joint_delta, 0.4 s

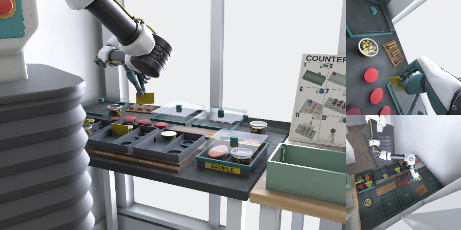R joints -3 49 92 12 -74 40, 373 -603 109, -26 -22 -94, 77 -64 -6, 0, tips 15 41 124, 24 53 126, 7 53 125, -10 43 56, -22 42 51. Torso joints 392. Base. Camera -851 122 439, 78 -56 -28, -58 -81 -2

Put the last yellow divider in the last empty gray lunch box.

R505497491500505495500t507544471i493475486m497477485r500500500l501500500 B476597392
